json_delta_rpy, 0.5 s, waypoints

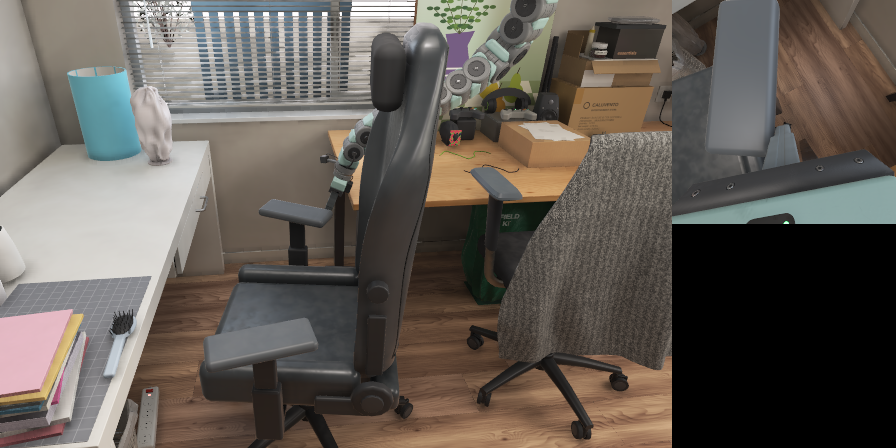R 696 133 693, 33 5 -94, 10 -99 -2, 0. Base. Camera 311 1578 1449, 21 -85 -47, -97 -24 1

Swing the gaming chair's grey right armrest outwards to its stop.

{"arm": {"position": {"x": 3.9, "y": -41.7, "z": 70.5}, "rotation": {"roll": 0.3, "pitch": 0.0, "yaw": 1.8}, "grip": 0.36}}
